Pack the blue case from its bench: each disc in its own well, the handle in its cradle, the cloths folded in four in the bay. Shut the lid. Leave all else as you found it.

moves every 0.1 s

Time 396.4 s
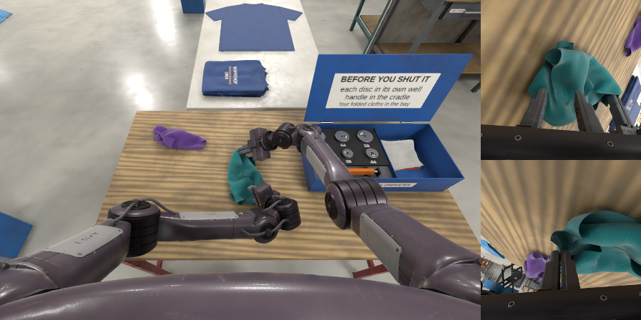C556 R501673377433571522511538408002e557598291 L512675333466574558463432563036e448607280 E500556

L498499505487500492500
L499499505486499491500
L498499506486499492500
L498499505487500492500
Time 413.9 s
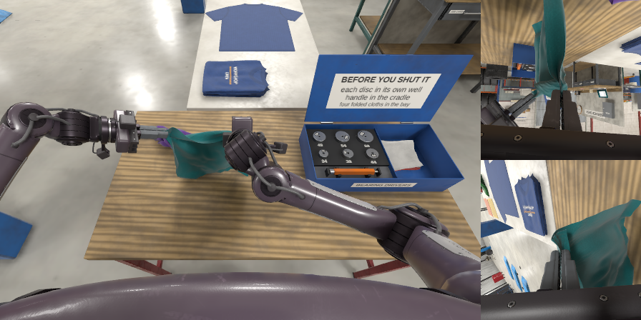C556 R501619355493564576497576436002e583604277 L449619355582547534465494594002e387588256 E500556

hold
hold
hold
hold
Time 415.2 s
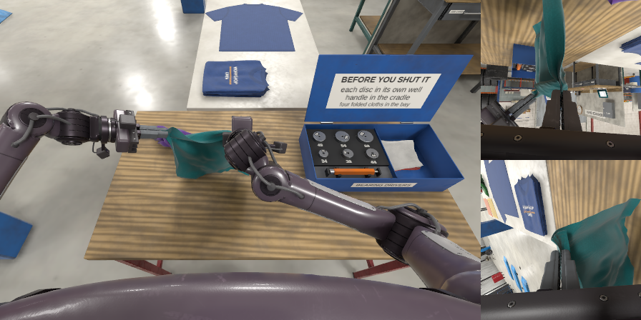C556 R500620356493565576497576435002e582605277 L448619356581547534466492594002e387587257 E500556

R490511513497500500500 L490500512506502504500
R488514514496500500500 L489501513507503506500
R491516506494500499500 L491505505509504508500
R495517497493500499500 L495509495510506509500
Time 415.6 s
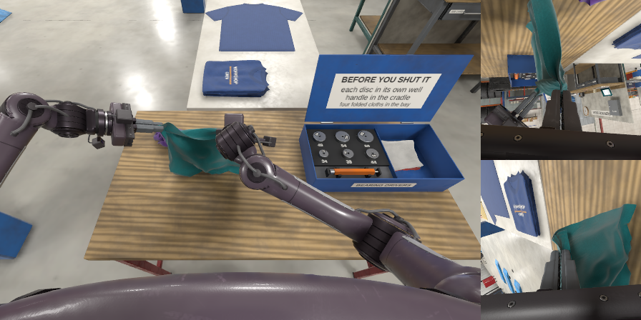C556 R496626361494570571498571430002e572609275 L444621360579550535472479594002e387585260 E500556

R499516487493500500500 L500513484510507510500
R502515481493500500500 L502515478510507511500
R503516478493500499500 L503517475510507511500
R503517478493500499500 L503518475509507511500
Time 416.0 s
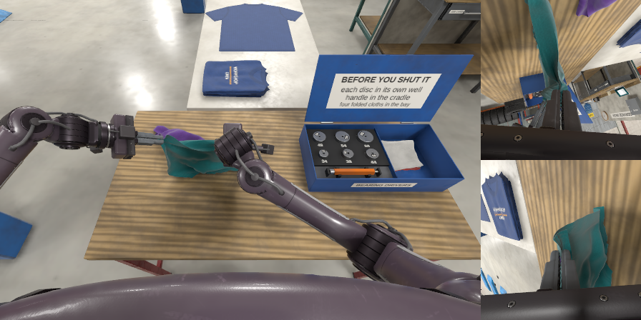C556 R495634354495577563499563422002e570612270 L443628353574558535487462591002e383583254 E500556

R503517479492500500500 L503518475509507510500
R503517479492500500500 L503518476509507510500
R503516478492500499500 L504517476509508511500
R503515479493500499500 L504517477507509511500
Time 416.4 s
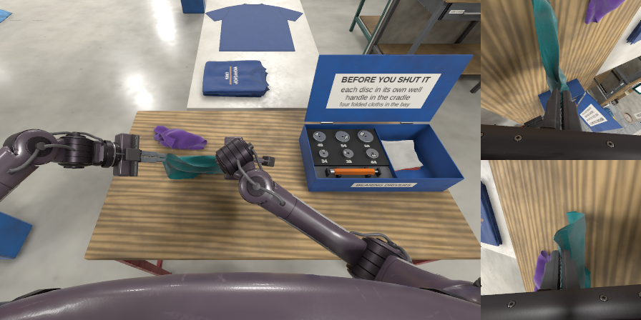C556 R496642345495585553499553415002e570615264 L445636342568564535504449586002e379580246 E500556

R503515481493500499500 L503517478505510511500
R503516481493500499500 L503516479505510511500
R503515481493500499500 L503516479505511511500
R503515481493500500500 L503517479505511511500
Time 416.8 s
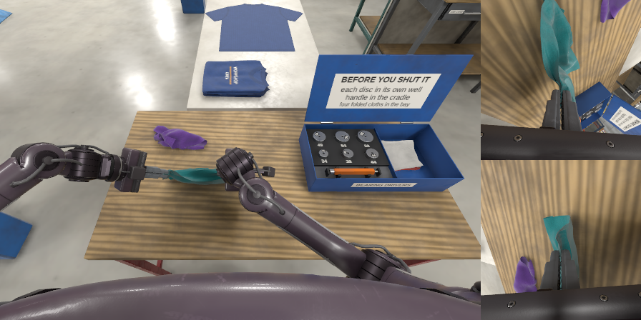C556 R497649337496590544500544410002e569617259 L446644333562572530526445579002e378576243 E500556

R503515481493500500500 L502517479504511511500
R503515481493500499500 L503516479504511511500
R503515481493500499500 L503516480505511511500
R503515482493500499500 L503517480505510511500
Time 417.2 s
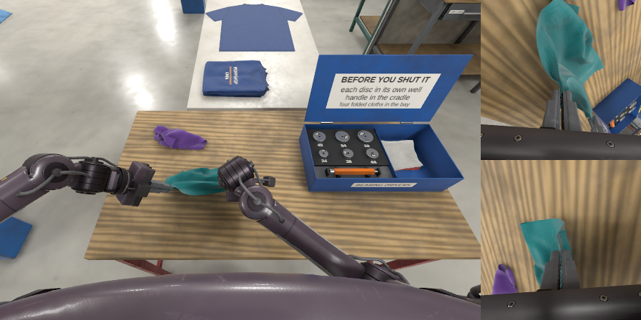C556 R498656329497594534500534406002e567619253 L446652325554580526548446569002e377575243 E500556

R503515482493500499500 L502516480504510511500
R502515481493500500500 L502516480504511511500
R502515481493500500500 L503516480504511511500
R503514482493500499500 L503516481504511511500
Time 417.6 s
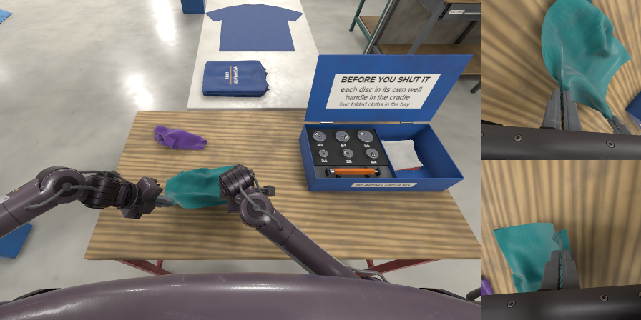C556 R498663322498597523501523403002e565621247 L447659316544587523567451556002e377575242 E500556

R504513483494500499500 L503515482502512511500
R503513484495500500500 L503515482500512510500
R503513485496500500500 L503515483499513510500
R503513485496500499500 L503515483498513510500
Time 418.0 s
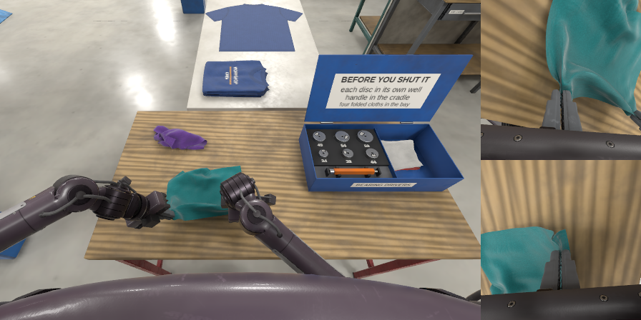C556 R499669315499599516501516401002e564621243 L448667309533593517583462541002e379579243 E500556

R503513485496501499500 L503515483498512510500
R503513484495501500500 L503515483499512511500
R503512485495500500500 L503514483499513511500
R502511486496499500500 L502513484499512510500
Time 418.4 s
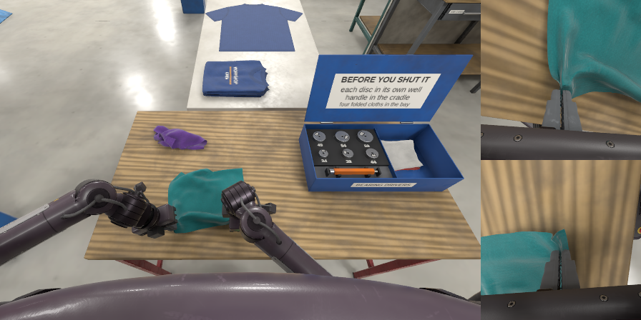C556 R500675308500600508500508400002e563622239 L449673302521597510594477524002e382585246 E500556

R502509488496500500500 L502512486499511509500
R503508490497500500500 L502510489499510508500
R502508491498500499500 L502508491499507506500
R502508492498500499500 L502508491498505505500
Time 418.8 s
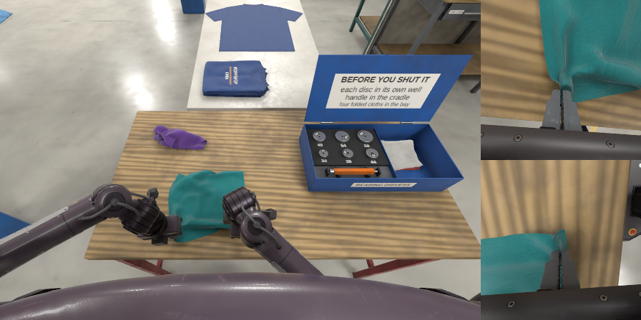C556 R501679304500600504501504400002e562622236 L449678297510599506599489510002e385589248 E500556

R502507492498500500500 L502509491497505506500
R502508492498500501500 L502509492497506506500
R502507493498500500500 L502507493497506506500
R502505494 L502505494498504505500
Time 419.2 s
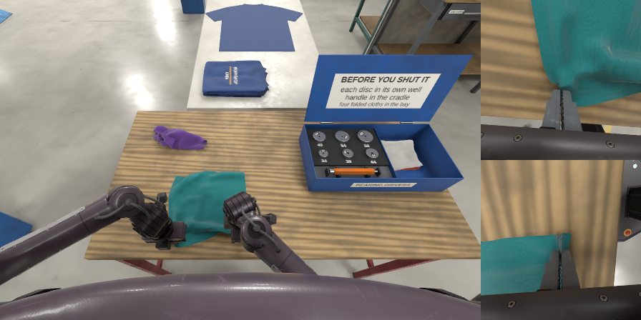C556 R501682301500600501501501400002e561622234 L450682294502600501600498502002e389594251 E500556

L501503497499502503500
R501501498
hold
hold
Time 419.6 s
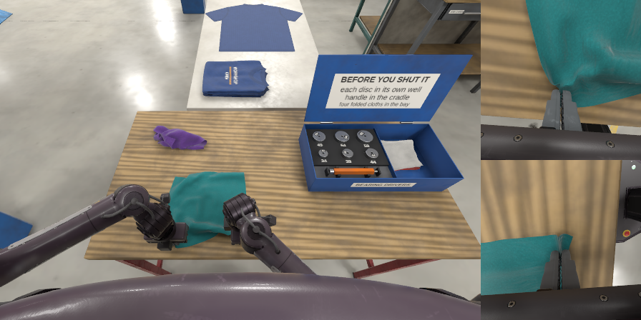C556 R501683301501600500501500400002e561622234 L450683294500600500600500500002e391595252 E500556

hold
hold
R501502499 L500503498
R501504499500500501511 L500505498500500500511
hold
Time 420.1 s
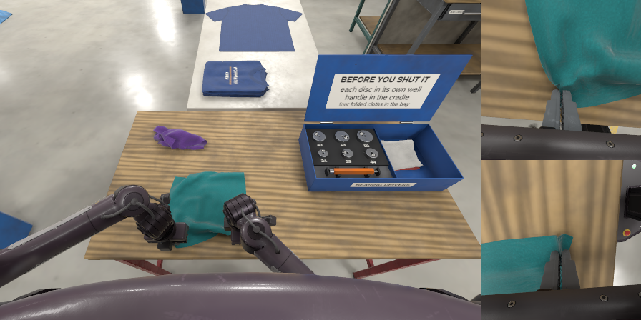C556 R501684301500600500500500400002e561622233 L450683294500600500600500500002e390595252 E500556

hold
hold
hold
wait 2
R501502498 L500501499
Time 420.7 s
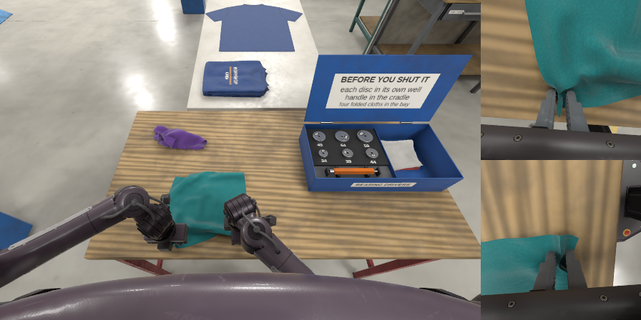C556 R501684301500600500501500400013e561622233 L450684294500600500600500500013e391595252 E500556

R501502497500500499504 L498501499500500500504
R502501496 L497501499
R502501495500500500506 L497501499500499500510
R501501495 L496501499
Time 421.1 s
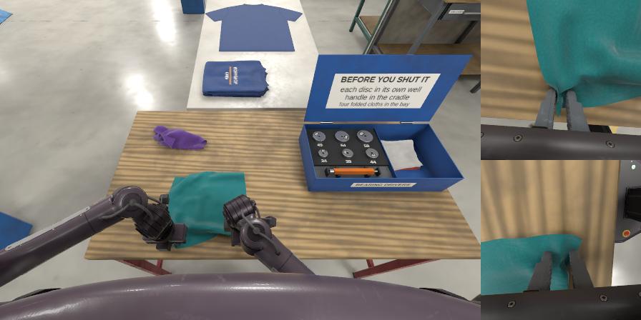C556 R501684300500600500501500400023e562622233 L449684293500600500600500500020e390594251 E500556

R501501495500500500506 L497501499500500500508
R501501495 L497501499
R501501495500500500505 L497501499500500501506
R501501495 L496501499
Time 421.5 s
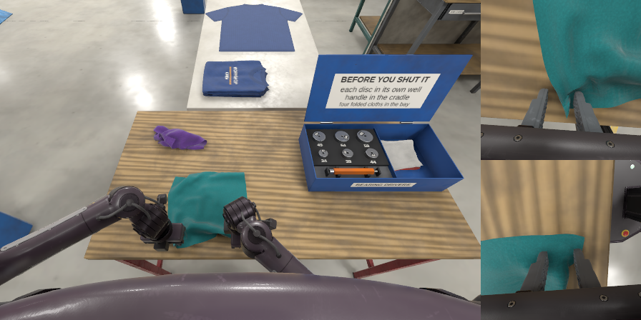C556 R501684298500600500501500400033e562622232 L447684293500600500600500500034e389593251 E500556

R501501495 L497501499
R501501496 L496501499
R501501496 L496501499
R501501495 L497501497
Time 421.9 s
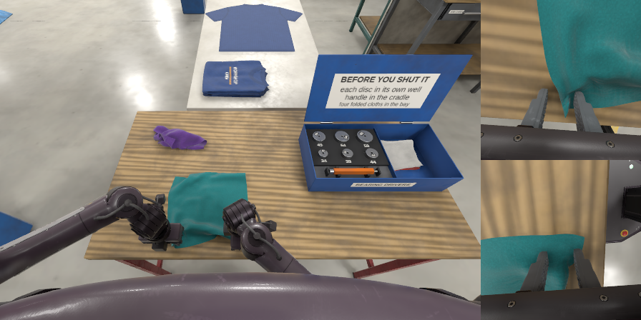C556 R501684297500600500501500400033e563622232 L446684293500600500600500500034e388593251 E500556

R501501495 L497501496
R502501495 L497501495
R502501494 L498501494
R501501494 L498501494
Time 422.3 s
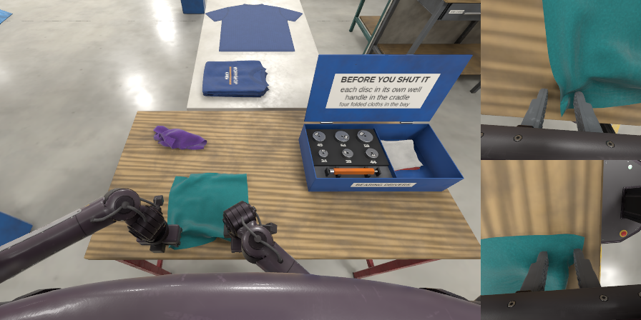C556 R501684295500600500501500400033e564621231 L445684292500600500600500500034e387591250 E500556

R501501495 L498501495500500500500
L499501496
hold
R501501498
hold
L500500498
